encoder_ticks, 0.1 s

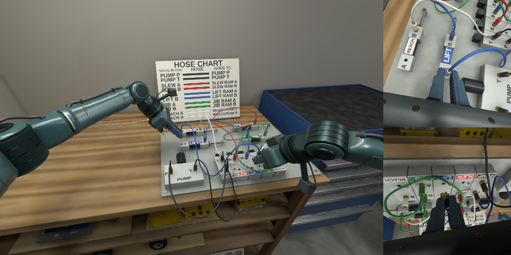R joints 83 66 -88 124 62 -58 40, 482 -207 974, 54 25 -80, -42 91 0, 10. L joints 83 22 -82 58 109 -66 -50, 620 48 974, 10 -59 -80, -98 -17 1, 11. Torso joints 397. Base. Head 0 34. Camera 118 0 1343, 83 0 -56, 0 -100 0
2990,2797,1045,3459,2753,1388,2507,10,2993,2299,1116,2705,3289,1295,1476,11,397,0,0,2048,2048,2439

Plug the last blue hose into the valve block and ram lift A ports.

2986,2793,1043,3452,2749,1392,2506,0,2990,2293,1116,2700,3287,1296,1475,0,397,0,0,2048,2048,2439
